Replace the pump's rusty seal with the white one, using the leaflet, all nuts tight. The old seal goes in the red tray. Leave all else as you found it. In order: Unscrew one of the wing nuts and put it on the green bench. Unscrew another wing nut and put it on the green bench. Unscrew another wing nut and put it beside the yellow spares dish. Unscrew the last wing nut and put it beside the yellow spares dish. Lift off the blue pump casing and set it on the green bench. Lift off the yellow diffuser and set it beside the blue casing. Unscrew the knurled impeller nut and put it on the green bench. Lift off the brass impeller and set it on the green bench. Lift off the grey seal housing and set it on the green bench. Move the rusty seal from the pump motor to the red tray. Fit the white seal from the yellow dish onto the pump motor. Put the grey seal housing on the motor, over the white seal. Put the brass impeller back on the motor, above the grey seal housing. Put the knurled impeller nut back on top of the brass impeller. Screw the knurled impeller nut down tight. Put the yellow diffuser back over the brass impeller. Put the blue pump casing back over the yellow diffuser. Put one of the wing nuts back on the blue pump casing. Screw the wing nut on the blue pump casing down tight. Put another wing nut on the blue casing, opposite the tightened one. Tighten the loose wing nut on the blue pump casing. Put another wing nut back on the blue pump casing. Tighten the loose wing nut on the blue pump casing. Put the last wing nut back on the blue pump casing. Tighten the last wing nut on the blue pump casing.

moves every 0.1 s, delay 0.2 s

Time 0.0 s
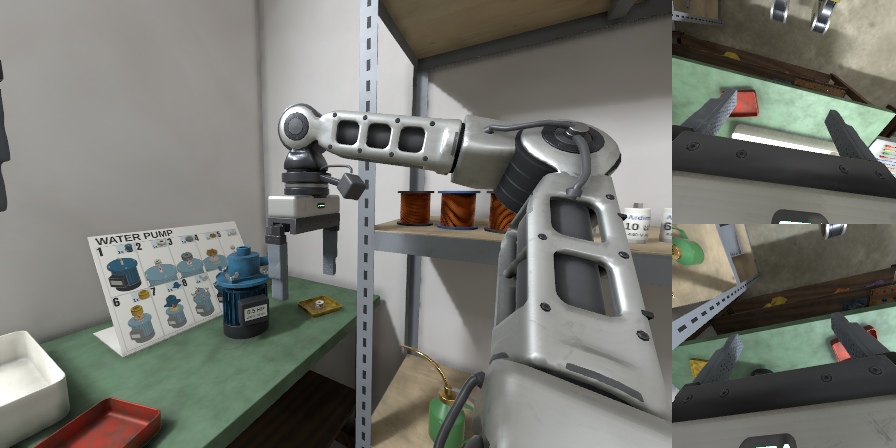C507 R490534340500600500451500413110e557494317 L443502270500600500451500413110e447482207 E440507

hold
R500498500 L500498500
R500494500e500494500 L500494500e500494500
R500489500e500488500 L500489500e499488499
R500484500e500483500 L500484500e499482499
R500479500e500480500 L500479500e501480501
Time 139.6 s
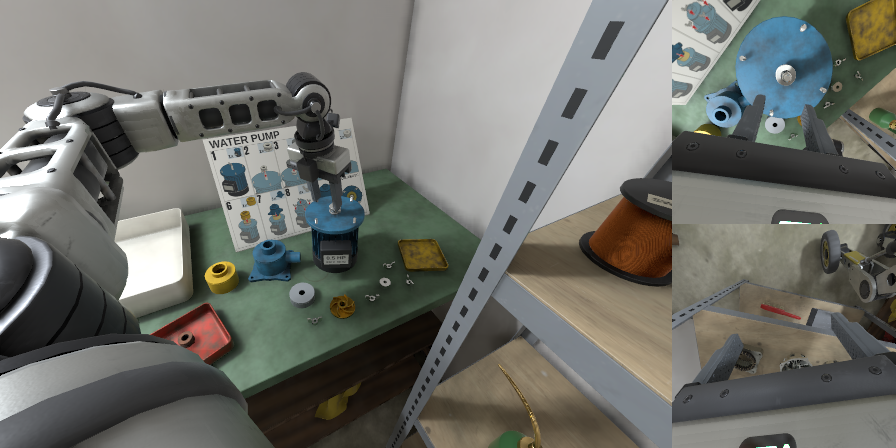C539 R587618148500600500421500562110e567497128 L494579362510599512585498447046e423527326 E539539

L480549464493475503500
L485553473494475503500
L490551483495478503500
L495545490496482502500e508507506
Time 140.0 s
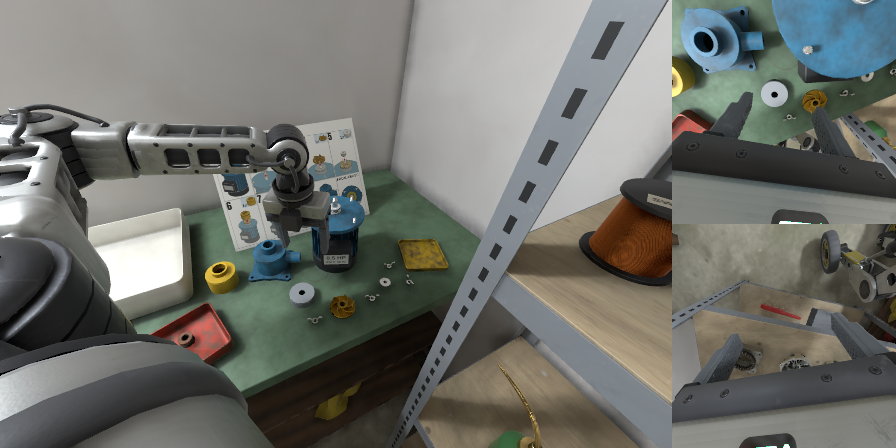C539 R587618148500600500421500562110e567497128 L484596344504600505598497482076e413531320 E539539

L498530496498490501500e509504506
L500514499499497501500e505501504
L500505500
hold
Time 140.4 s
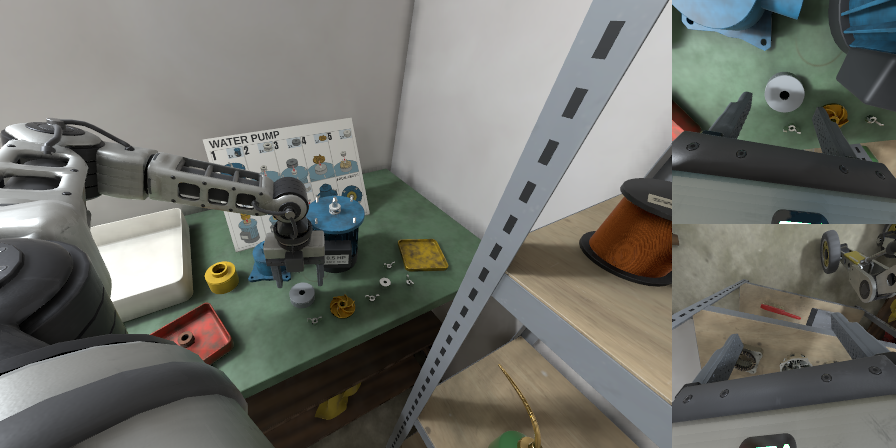C539 R587618148500600500421500562110e567496128 L481614339500600500600500508076e416534321 E539539

hold
hold
L500510500
L500520500
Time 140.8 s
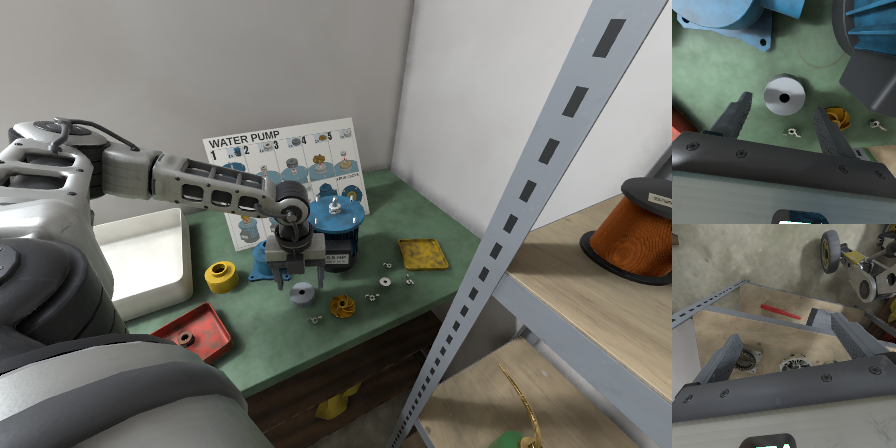C539 R587618148500600500421500562110e567496128 L481615339500600500600500508076e416534322 E539539

L499523500
L500520501
L500513500
hold
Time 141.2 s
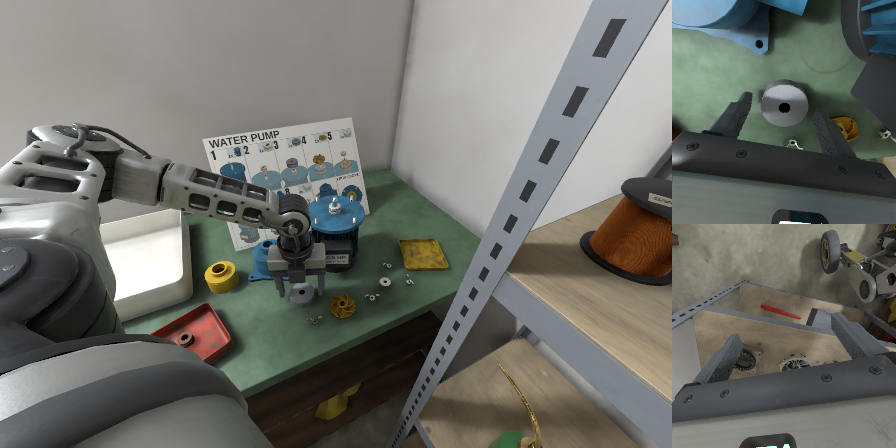C539 R587618148500600500421500562110e567496128 L481623339500600499600500508076e418535323 E539539

hold
L500499500500500500460
L500499500500500500460
L500500500500500500460
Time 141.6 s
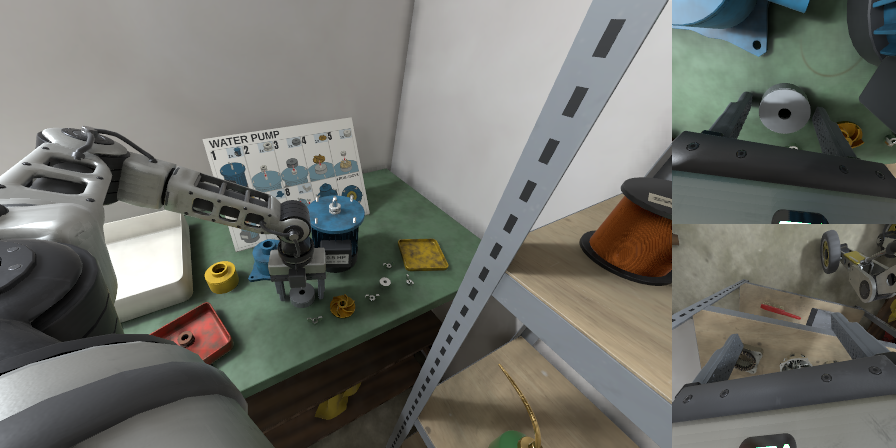C539 R587618148500600500421500562110e567496128 L481625339500600500600500508076e419536324 E539539

L500500500500500500490
L500500500500500500490
L500500500500500500490
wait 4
L500495500
L500487500
L501469502
